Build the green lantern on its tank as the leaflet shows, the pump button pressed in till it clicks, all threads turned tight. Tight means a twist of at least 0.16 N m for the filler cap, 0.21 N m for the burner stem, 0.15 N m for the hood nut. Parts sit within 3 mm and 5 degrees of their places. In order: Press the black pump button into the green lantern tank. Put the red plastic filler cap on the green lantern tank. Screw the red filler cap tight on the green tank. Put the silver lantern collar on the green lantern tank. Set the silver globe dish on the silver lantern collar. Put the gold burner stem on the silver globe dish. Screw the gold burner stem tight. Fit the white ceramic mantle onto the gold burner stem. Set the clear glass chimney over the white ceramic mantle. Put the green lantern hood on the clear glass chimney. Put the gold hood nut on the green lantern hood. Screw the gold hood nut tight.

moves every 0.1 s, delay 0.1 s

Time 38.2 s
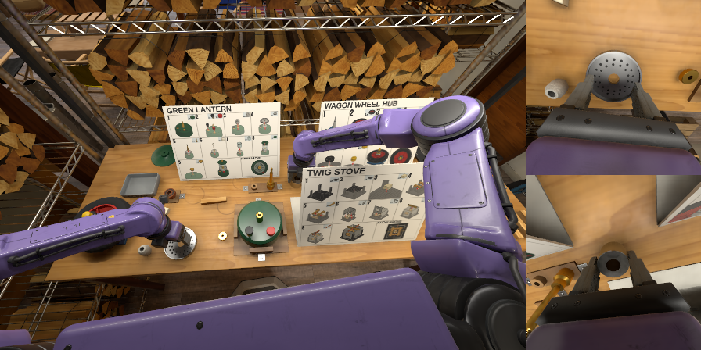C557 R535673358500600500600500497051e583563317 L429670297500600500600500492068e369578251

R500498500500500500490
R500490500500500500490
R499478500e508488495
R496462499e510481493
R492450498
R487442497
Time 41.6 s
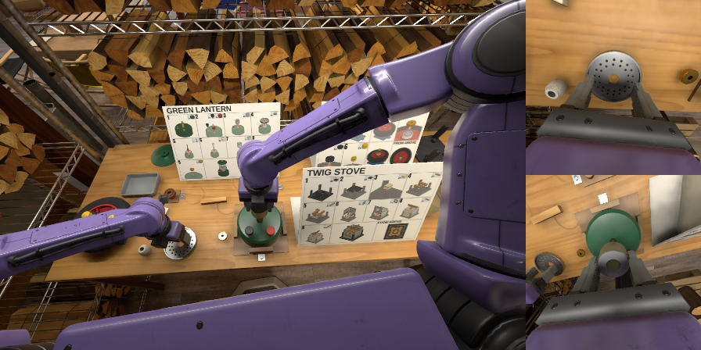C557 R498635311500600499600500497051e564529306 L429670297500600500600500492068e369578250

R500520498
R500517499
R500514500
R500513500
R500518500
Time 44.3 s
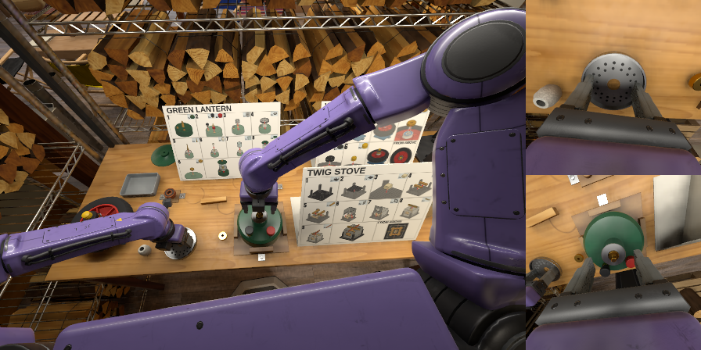C557 R499641314500600500600500497070e562532308 L429677296500600500600500492068e370580253

R519470556 L500500501500497500500
R525473559
R531478558 L500500500
R535482557
R540486555 L501496500
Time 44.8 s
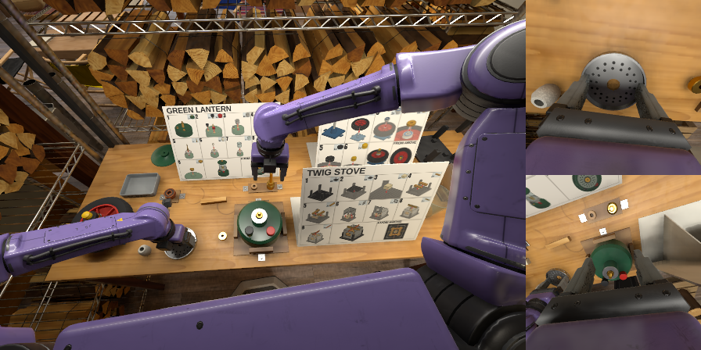C557 R507629336500600499600500497070e575534308 L429677297500600500600500495082e370580253

R544490553 L502488500
R548494551 L508479504
R550498549e522517501 L519473509
R551501546e520519502 L532468514
R552503544 L542464517e514491536
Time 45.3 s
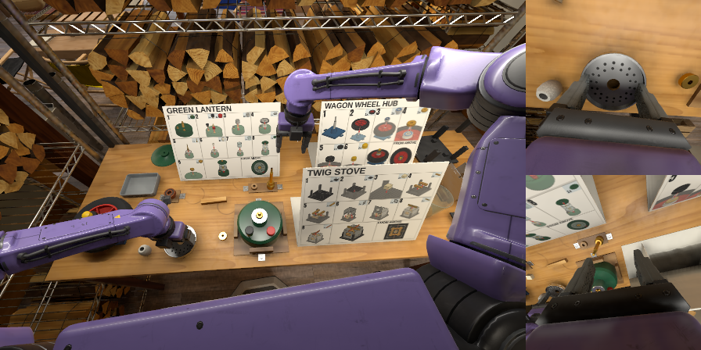C557 R526624359500600499600500497070e585539308 L431672298500600501600500495082e371578254

R548504539 L548460518e519487542
R540504531 L550459517e523485544
R526504520 L551459514e528483544
R513502510 L551459512
L553461510
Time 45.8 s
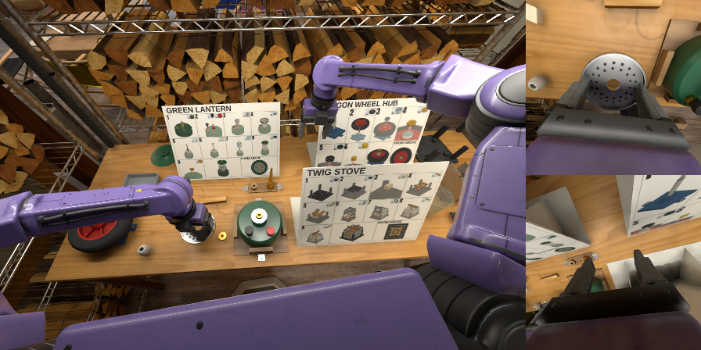C557 R544626375500600499600500497070e590546309 L451655305500600500600500495081e379573271

L555463509
L557467508e544480538
L560471507e549483536
L561479506e551488533
L562488506e556493531
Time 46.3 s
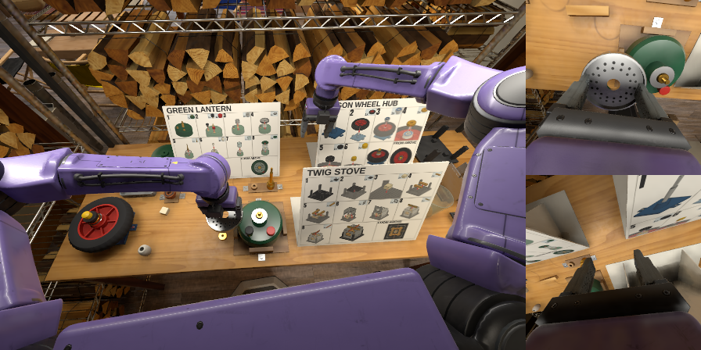C557 R545626376500600499600500497070e590547309 L475640309499600500600501495081e396563289

L556498506e551499525
L545505505e543506519
L529508504e527506511
hold
L503503501
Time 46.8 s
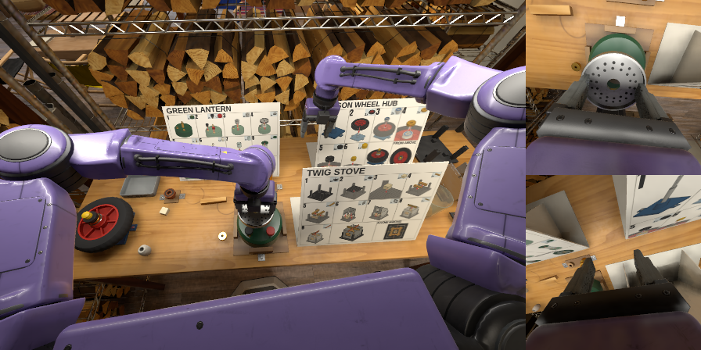C557 R545627376500600500600500497070e590547309 L497638311499600500600501495081e416563299

hold
hold
hold
hold
hold
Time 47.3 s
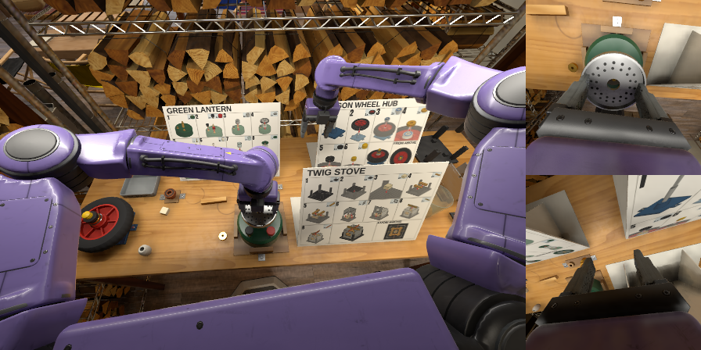C557 R545626376500600500600500497070e590547309 L498639311500600500600500495081e418563299

R500500500 L500500500
hold
hold
L500506500
L501513499
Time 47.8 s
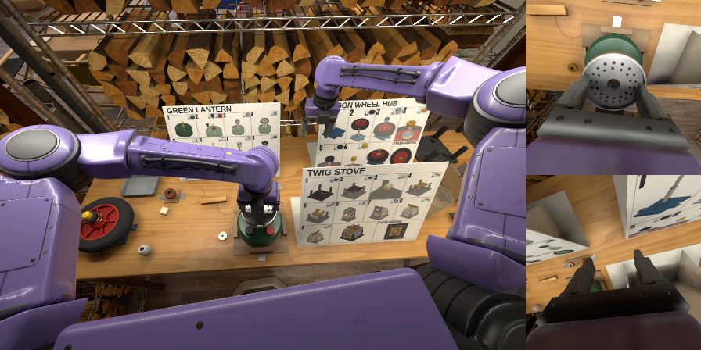C557 R545626376500600500600500497070e590547309 L498639311500600500600500495081e418563299

L500518499
L500517499
L500514500
L500512499
L500510500e502509501
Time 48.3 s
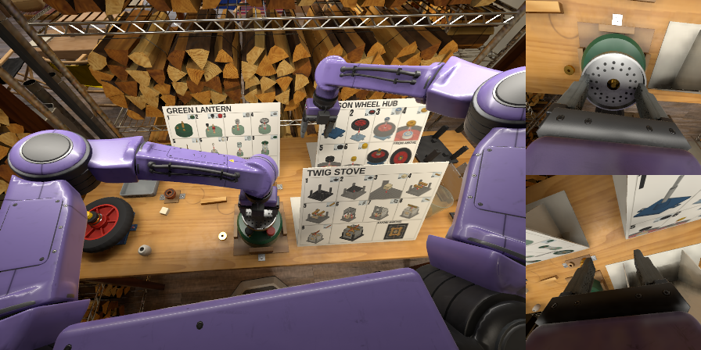C557 R545627376500600499600500497070e590547309 L498646311500600500600500495081e418566300

L500509500e501508501
L500506500e499505500
Le500501500
hold
hold
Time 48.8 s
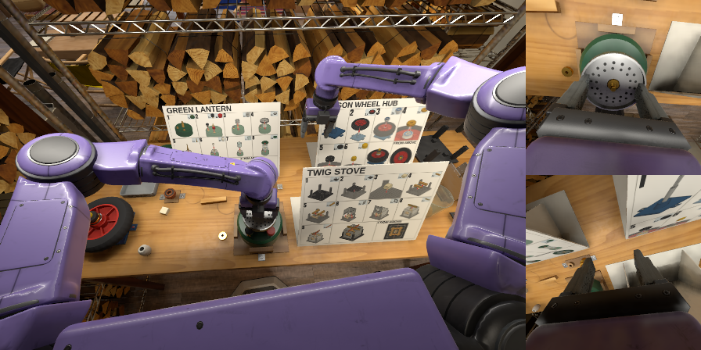C557 R545626376500600500600500497070e590547310 L498648311500600500600500495081e419568301

R500500500
L500501500500500500490
L500501500500500500490
L500501500500500500493
L500500500500500500496
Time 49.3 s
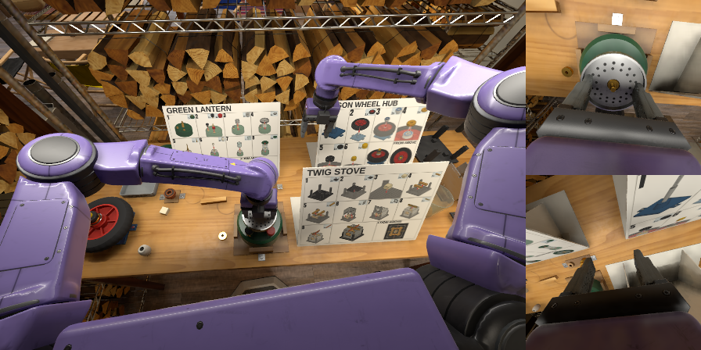C557 R545626376500600500600500497070e590547309 L498649311500600500600500495070e419568300

R499500499500500500462 L500498499
R491502494 L500490499
R480505488 L499480499
R465509479 L496476500502497500500e494487497
R454512472 L490477499503493500500e489485495
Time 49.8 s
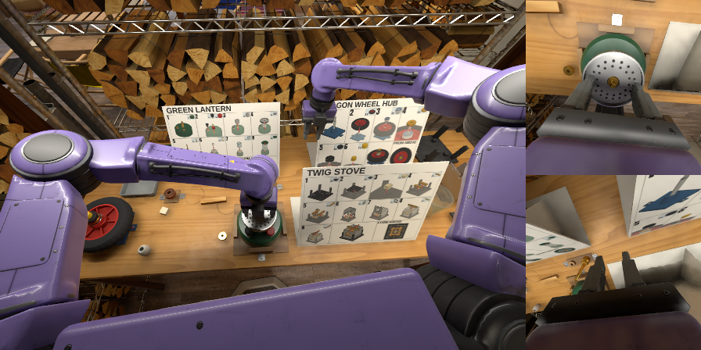C557 R541627373500600499600500497032e589546309 L498645311500600500600500495067e418566300

R447514467 L475482498505486500500e475483489
R445516465 L459487497506481500500e466482483
R446517466 L445493498506475501500e454483476
R448517467 L437499501505471501500e453488472
R456516473 L434507503505469502500e454493470
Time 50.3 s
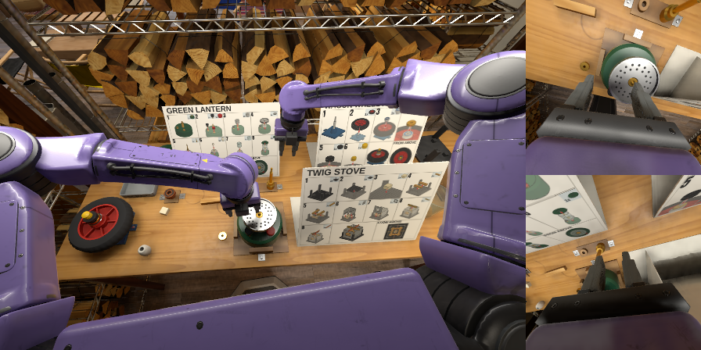C557 R520634360500600500600500497032e580544312 L484639311499600508598500520067e407560295

R467514479 L434513505504468503500e458499470
R482509488 L435518505504467503500e463504470
L436521505504466504500e465505470
L437524503504466504500e469508471
L437526500503466504482e472510471
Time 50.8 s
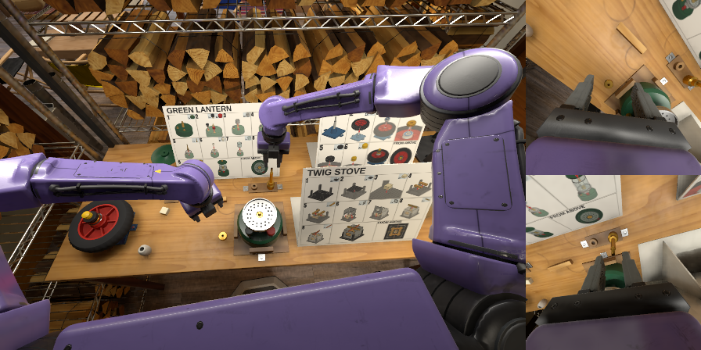C557 R509639353500600500600500497032e572544314 L456645313491599512577500563067e389559281

R500500500 L437527496502465504500e475511471
L437528492502464505500e478512472
L438527487502464505500e479512470
L439525482502464506500e479511468
L441522475501465506500e480511465
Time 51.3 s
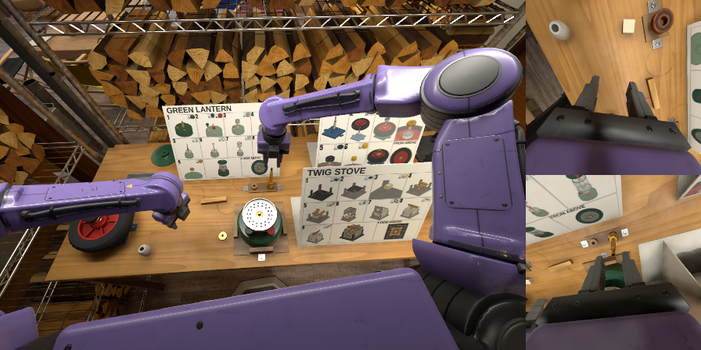C557 R509638353500600499600500497032e572544314 L430656310480598508535500594049e378564269

L443519469501466506500e481513460
L446515462500468506500
L451511460500470507500
L462507463499474507500
L473504470498480507500
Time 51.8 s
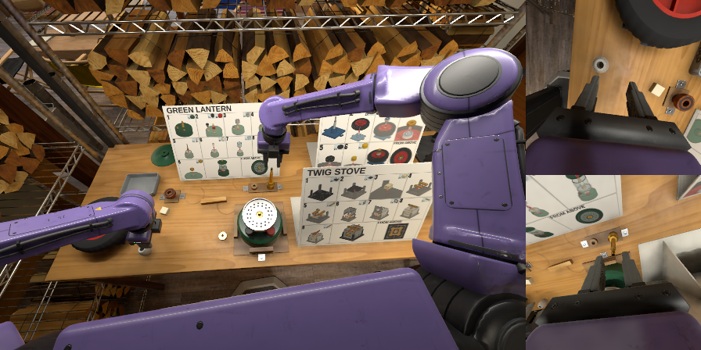C557 R509638353500600499600500497032e572544314 L407663296471596497488500599049e369569250

L485502482498488505500
L493501492
hold
hold
L500500500500500500500
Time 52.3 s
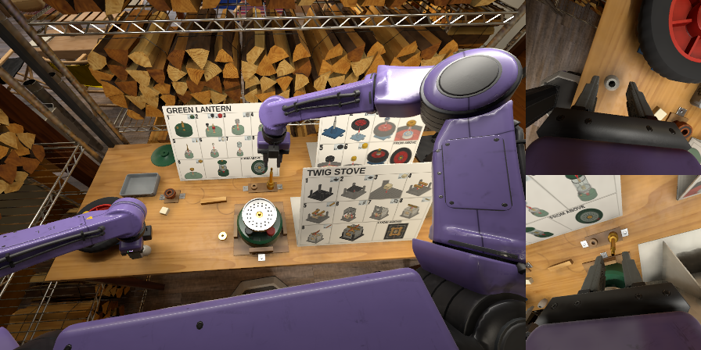C557 R509638353500600499600500497032e572544314 L401664290467594491474500596049e367570244

R500501500
R500510500
R499522500
R499536500
R499544500
R500546500
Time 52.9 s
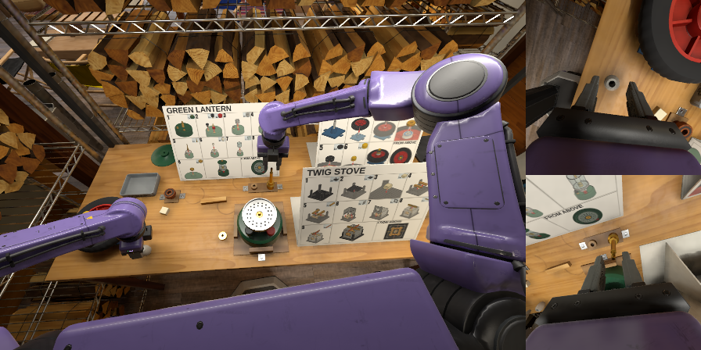C557 R508645353500600499600500497032e570547316 L401664290467594491473500596049e367570244

R501543499
R501535500e496521506
R500525500
R500514500
R500506500501500500468
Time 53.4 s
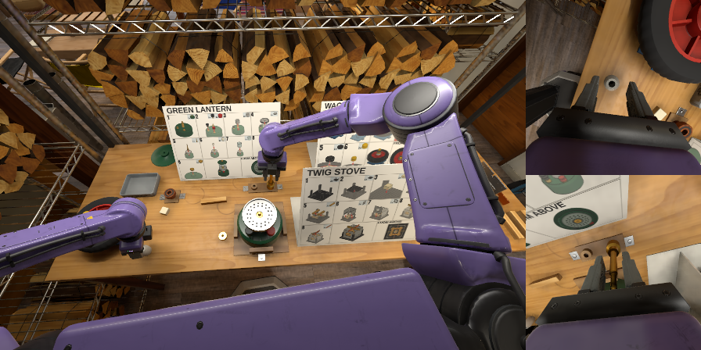C557 R509662353500600499600500497032e566557319 L401664290467594491473500596049e368570244

hold
hold
hold
R500498500
R500489500
R500477499500498500500
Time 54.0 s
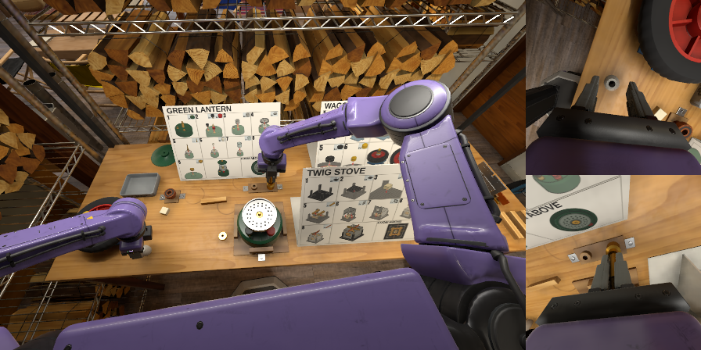C557 R509663353500600500600500497011e566557319 L401664290467594491474500596049e368570244

R498465494500490500500
R496458487500480500500
R494451478499468500500
R492445472499458500500e521478489
R490443465499450500500e522480488
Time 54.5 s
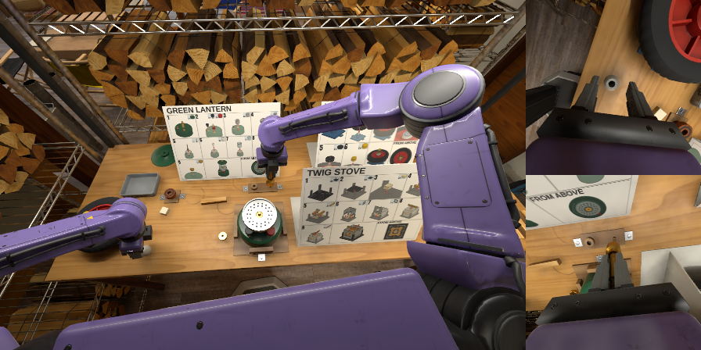C557 R508650349500600500599500516011e570549316 L401664290467594491473500596049e368570244

R489444460500446500500e520482488
R487451453500443500500e515485490
R486459448500442500500e511489492
R485473442499444499500e505494496
R486485440499449499500
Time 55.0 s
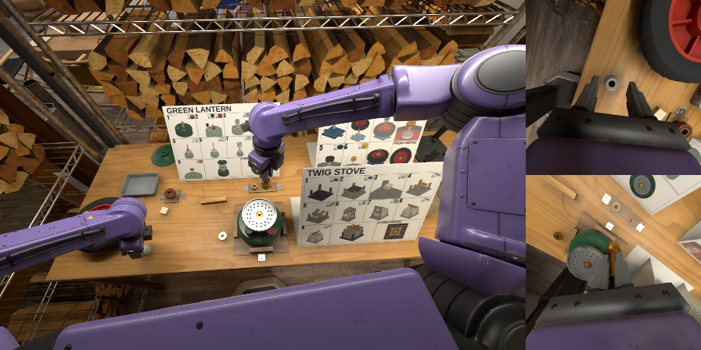C557 R503628332500600501558500581011e578541312 L401664290467594491473500596049e367570244

R489497447499459499500
R492503459499470500500
R496505476499483500500
hold
L500500500
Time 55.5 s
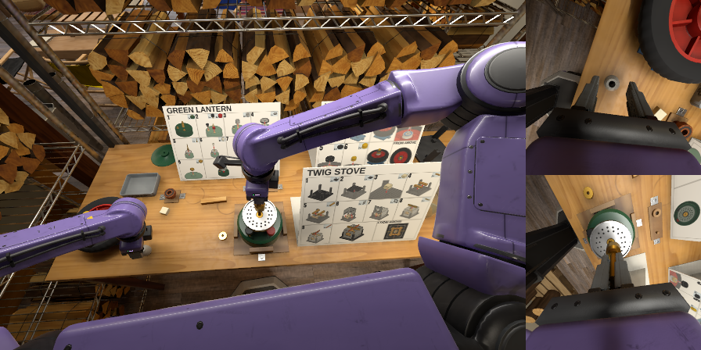C557 R498625312501600500505500600011e577541312 L401664290467594491473500596049e368570244

hold
hold
R500506499
R500512499
R500515499
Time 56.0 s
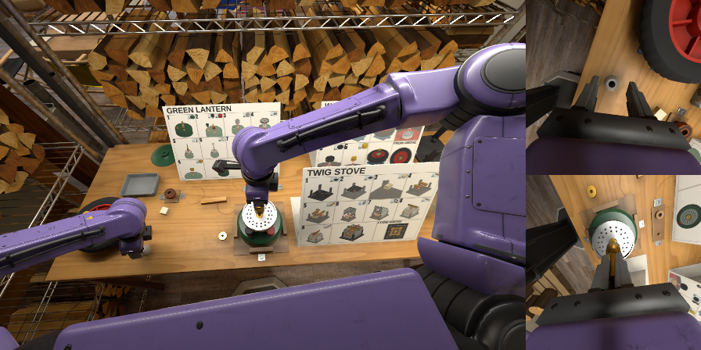C557 R498626311501600500503500600011e577541312 L401664290467594491473500596049e368570244

R500513500
R500510500
R500509500
R500509500
R500509500
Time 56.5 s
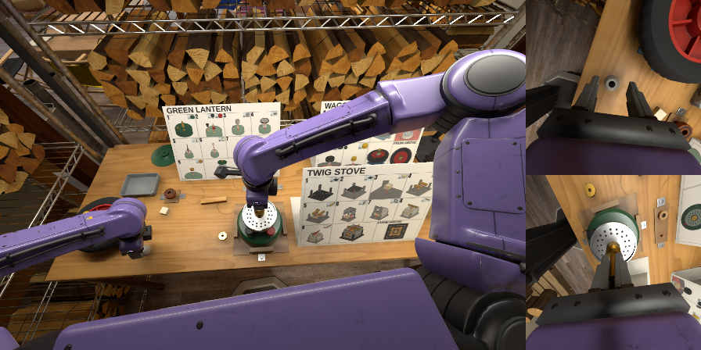C557 R498632311501600500503500600011e575544313 L401664290467594491473500596049e368570244

R500506500
hold
hold
hold
R500501500500515500500e499498499
R500501500500532500500
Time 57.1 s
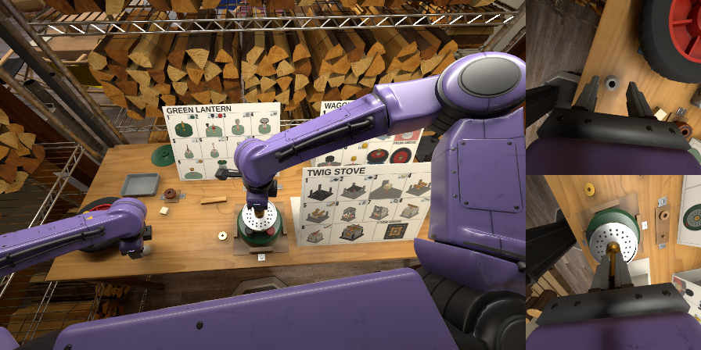C557 R498633311500600500504500600011e575545314 L401664290467594491473500596049e367570244

R500502500500551500500
R500502500500562500500e489478492
R500502500500568500500
R500502500500571500500
R500502500500572500500
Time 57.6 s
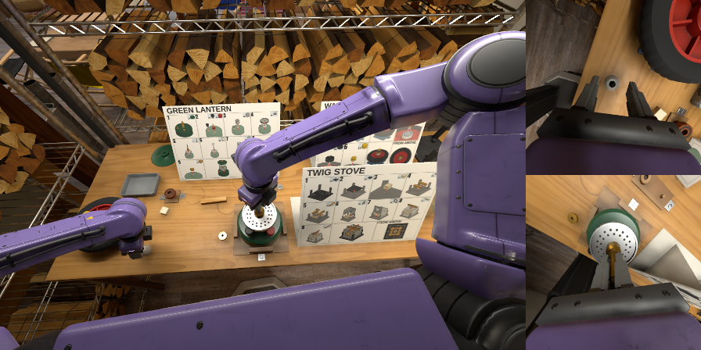C557 R498633311500600500574500568011e571538312 L401664290467594491474500596049e367571244

R500502500500572500500e481473484
R500501500500572500500
R500501500500571500500
R500501500500572500500
R501501500500571500500
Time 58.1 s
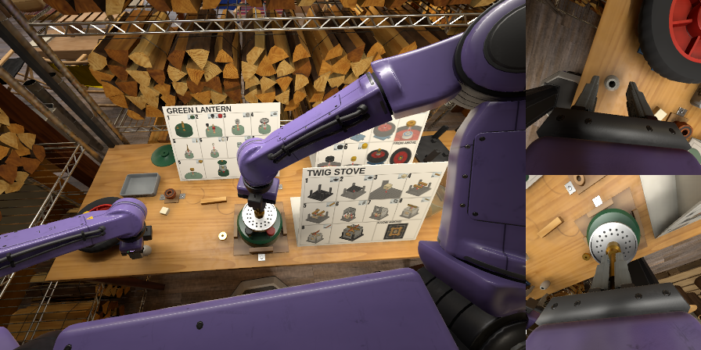C557 R498634311500600500595500469011e563526304 L401664290467594491473500596049e367570244

R501501500500572500500e472478475
R501501500500571500500
R501501500500571500500
R501501500500571500500
R501501500500571499500
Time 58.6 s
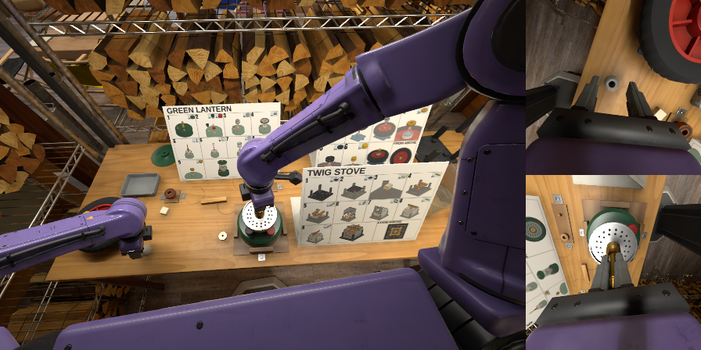C557 R498634311499600500518500402011e552516293 L401664290467594491473500596049e368570244

R501501500500571499500
R501501499500571499500
R501501500500571499500e477496479
R500501499500571499500e485499488
R500501499500571500500e495501497
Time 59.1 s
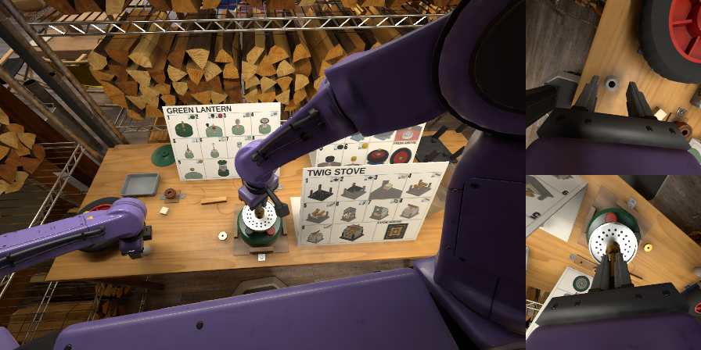C557 R498634311499600500423500436011e540512282 L401664290467594491473500596049e368570244

R500501500500571500500e497501500
R500501500499571500500e499501502
R500501500499571500500e500501502
R500501500499571500500e500501502
R500501500499571500500e501501502
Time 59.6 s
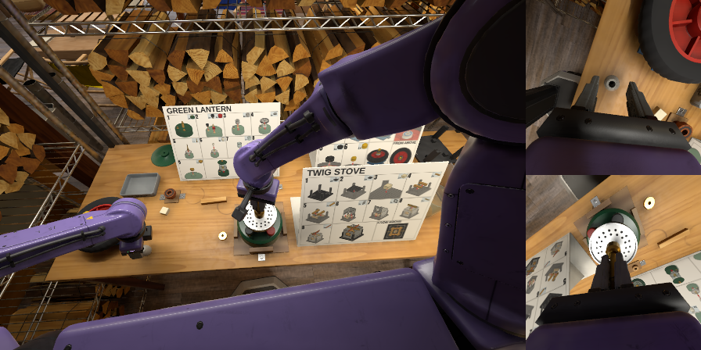C557 R498634311500600501407500536011e538511280 L401664290467594491473500596049e368570244

R500501500500571500500e501501503
R500501500500571501500e498501500
R500501500500569501500
R500501500500561501500
R500501500500550501500
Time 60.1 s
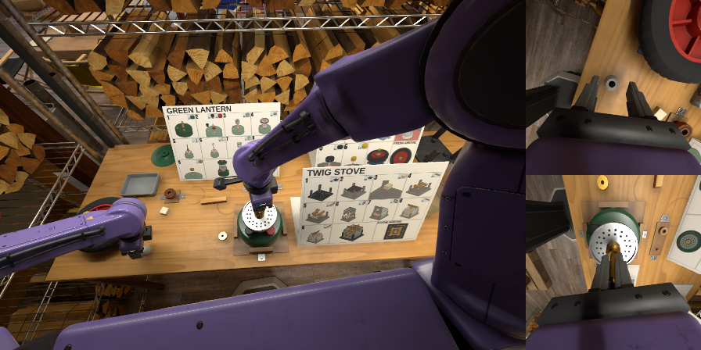C557 R498634311501600500485500599011e537512279 L401664290467594491474500596049e367570244

R500501500500532500500
hold
hold
hold
hold
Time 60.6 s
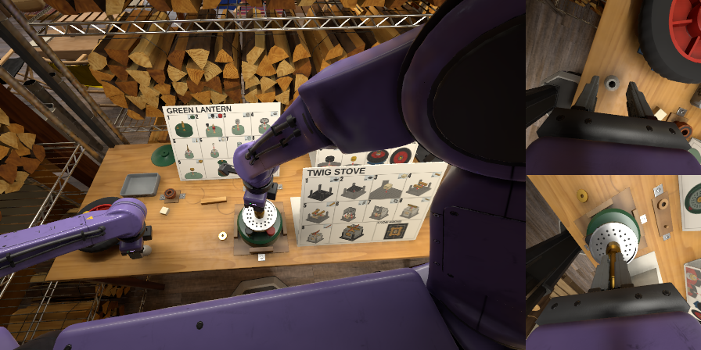C557 R498634311501600500522500598011e532511275 L401664290467594491474500596049e368570244

R500502500500499500512
hold
hold
hold
R500499500500491500500e507500505
R500499500500477500500
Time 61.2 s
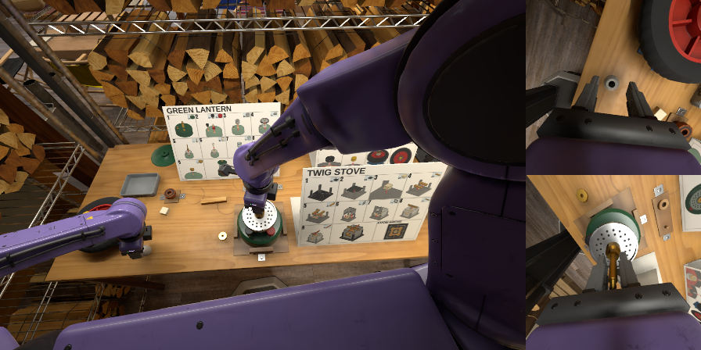C557 R498634311501600500521500598023e532512275 L401664290467594491473500596049e368570244

R500499500500459500500
R500500500500444500500
R500500500500434500500e524503524
R500500500500430500500
R500500500500430500500
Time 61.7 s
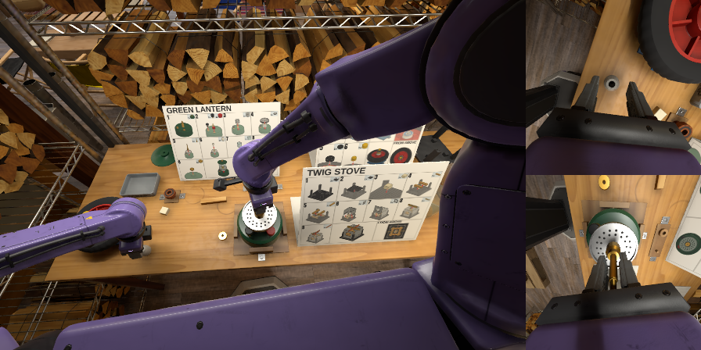C557 R498634311501600500462500593023e538512281 L401664290467594491473500596049e368570244

R500500500500430500500e529510528
R500500500500429500500
R500500500500429500500
R501500500500429500500
R501500500500430500500e530521528
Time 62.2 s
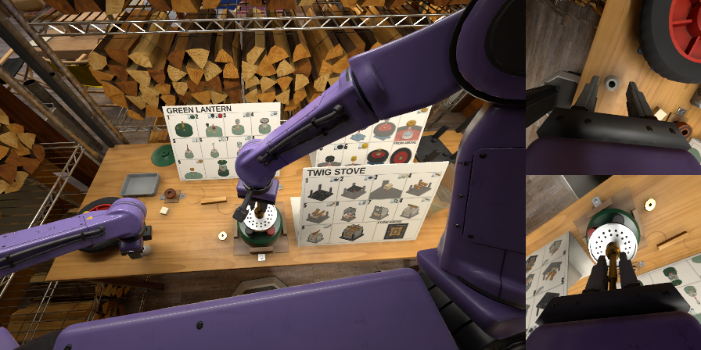C557 R498634311500600501401500512023e551516293 L401664290467594491474500596049e368570244

R500500500500430500500
R500500500500430500500
R500500500500429500500e526528523
R500500500500429500500
R500500500500429499500e522530520
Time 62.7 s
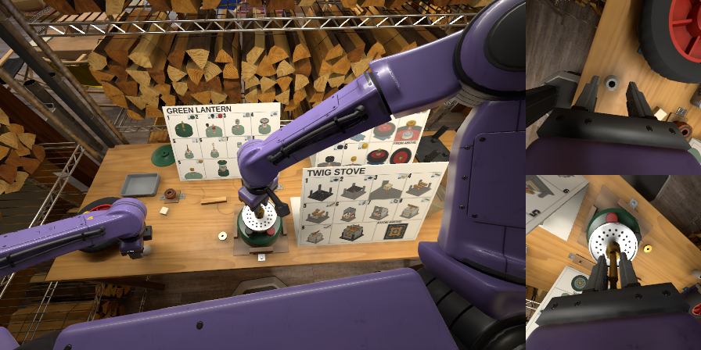C557 R498634311499600500441500420023e563526304 L401664290467594491474500596049e367570244

R500500500500429499500
R500500500500429500500e518529516
R500500500500429500500
R500500500500430500500e516530513
R500500500500430500500
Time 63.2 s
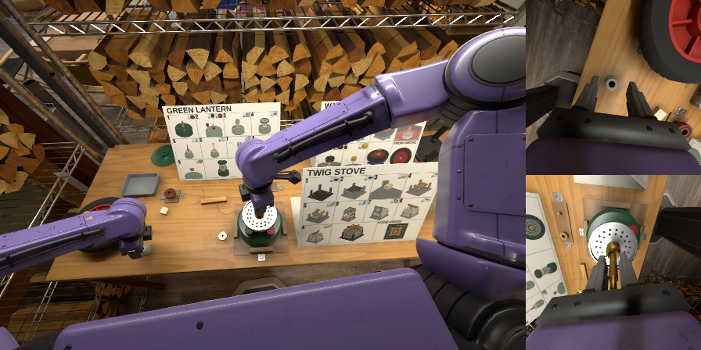C557 R498634311500600500541500409023e572538311 L401664290467594491474500596049e368570244

R500500500500429500500
R500500500500429500500e511526508
R501500500500429500500
R501500500500429500500
R500500500500429501500e508524505
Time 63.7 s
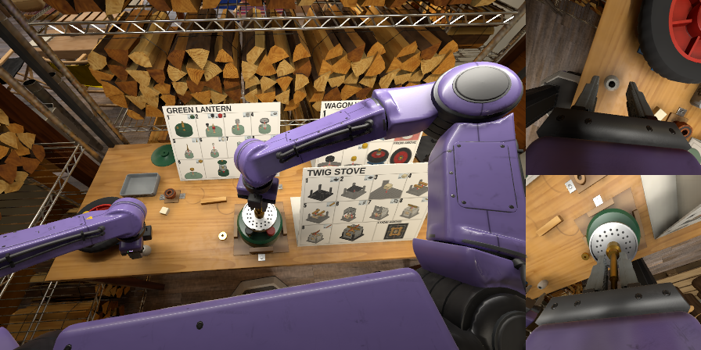C557 R498634311500600499600500491023e577550315 L401664290467594491473500596049e368570244

R500500500500429501500e508526505
R500500500500429500500
R501500500500429500500e505524503
R500501500500434500500
R500500499500443500500e504521502
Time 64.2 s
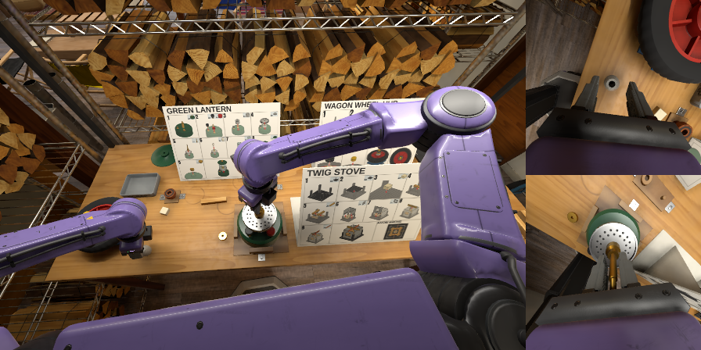C557 R498634311500600500556500583023e579560317 L401664290467594491474500596049e367570244

R500500500500459500500
R500500500500477500500
R500501500500491500477
R500500500
hold
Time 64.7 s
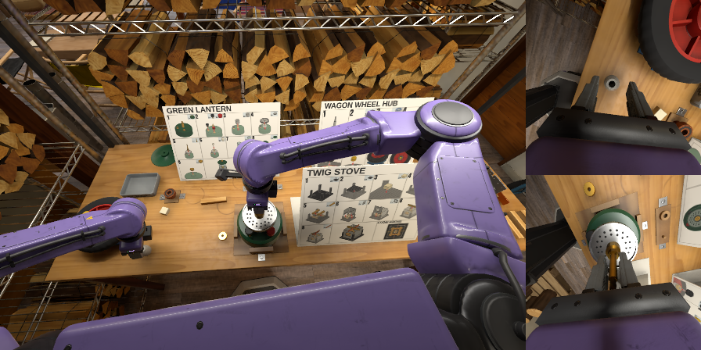C557 R498634311501600500502500600015e580566318 L401664290467594491473500596049e367570244

hold
R500500500500509500500
R500500500500524500500
R500500500500542500500e498487499
R500500500500556500500
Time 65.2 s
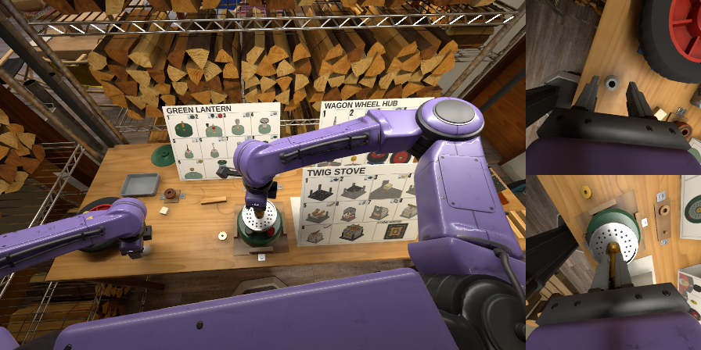C557 R498634311500600500518500598011e580564318 L401664290467594491473500596049e367570244

R500500500500565500500e497482498
R500500500500569500500
R500500500500571500500
R500500500500571500500e494475495
R500500500500572500500
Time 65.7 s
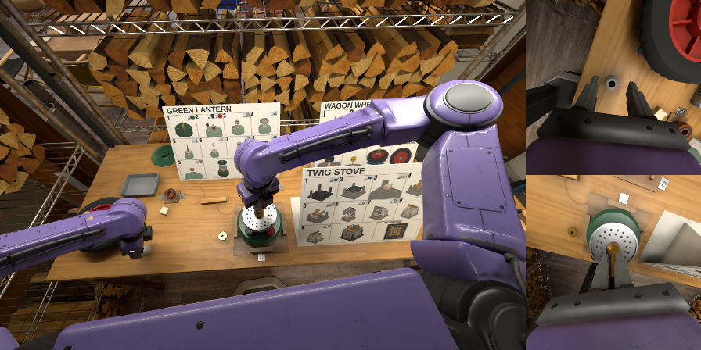C557 R498634311500600499591500541011e578556317 L401664290467594491474500596049e367570244

R500500500500571500500e493477494
R500500500500571500500 L500499500
R500500500500571500500e490475492
R500500500500571500500e488474491
R500500500500571500500e487475490
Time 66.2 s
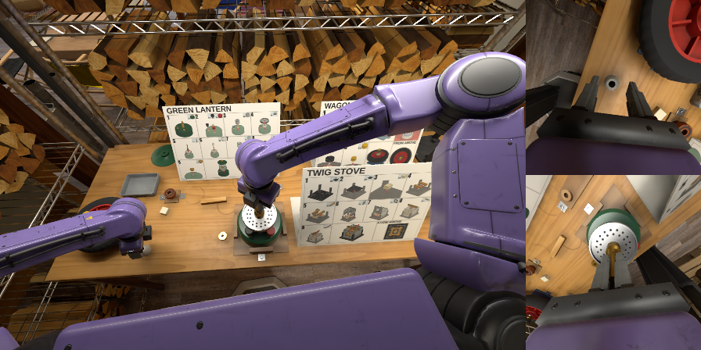C557 R498634311499600500580500440011e575545314 L401664290467594491473500596049e367570244

R500500500500571500500
R500500500500571500500e484473487
R500500500500571500500
R500500500500571500500e481473484
R500500500500572500500
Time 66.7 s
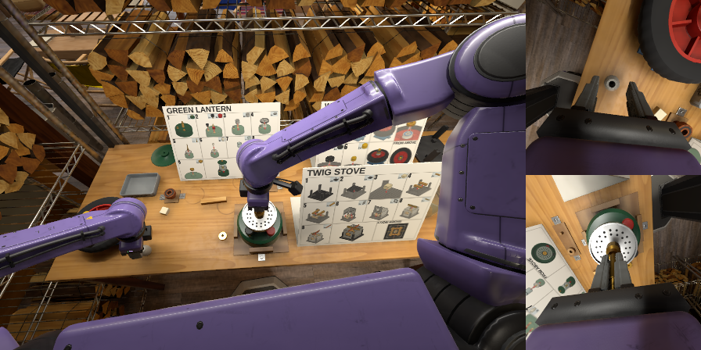C557 R498634311499600500487500401011e569533309 L401664290467594491473500596049e367570244

R500500500500572500500e477474480
R500500500500571500500
R500500500500571500500
R500500500500571500500e471477475
R500500500500571500500
